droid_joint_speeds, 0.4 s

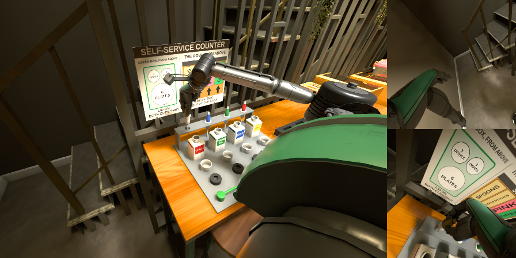R joints 47 82 -42 104 60 -69 45, 493 -455 189, 0 -1 -100, 93 -38 0, 10, tips 16 34 124, 24 59 126, 7 59 125, -10 43 56, -22 42 51. L joints 22 117 25 99 117 -93 20, 326 375 537, 0 0 -100, -100 0 0, 96, tips 15 12 123, 21 -106 124, 4 -106 125, -13 -107 122, -28 -104 102. Torso joints 400. Base. Head -45 36. Camera 67 -62 525, 57 -57 -59, -71 -71 1

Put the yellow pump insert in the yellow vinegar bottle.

[0.02, 0.30, 0.11, -0.03, 0.34, 0.03, -0.24, 1.00, 0.000, 0.000, 0.000, 0.000, 0.000, 0.000, 0.000, 0.000, 0.000, 0.000, 0.000, 0.000, 0.000, 0.000, 0.000, 0.01, 0.00, 0.00, 0.01, 0.00, 0.00, 0.00, 0.00, 0.000, 0.000, 0.000, 0.000, 0.000, 0.000, 0.000, 0.000, 0.000, 0.000, 0.000, 0.000, 0.000, 0.000, 0.000, 0.000, 0.000, 0.000, 0.000, 0.00, 0.00]
